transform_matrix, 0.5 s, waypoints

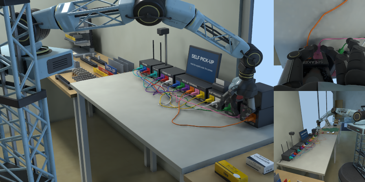R 557 -717 57, 11 13 -99, 33 93 16, 7, tips 0 -17 175, 30 94 177, 0 13 177, -30 100 175. Base. Camera -932 -1194 705, 78 53 -33, 55 -83 -4
matrix: -0.936 0.333 0.111 0.557 0.346 0.929 0.131 -0.717 -0.060 0.161 -0.985 0.057; gripper: 0.007; thumb: 0.000 -0.017 0.175; index: 0.030 0.094 0.177; middle: 0.000 0.013 0.177; ring: -0.030 0.100 0.175
base: 0.000 0.000 0.000

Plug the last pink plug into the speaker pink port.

matrix: -0.936 0.332 0.113 0.561 0.345 0.930 0.128 -0.719 -0.063 0.159 -0.985 0.057; gripper: 0.000; thumb: 0.000 0.012 0.159; index: 0.030 0.096 0.176; middle: 0.000 -0.030 0.151; ring: -0.030 0.101 0.174
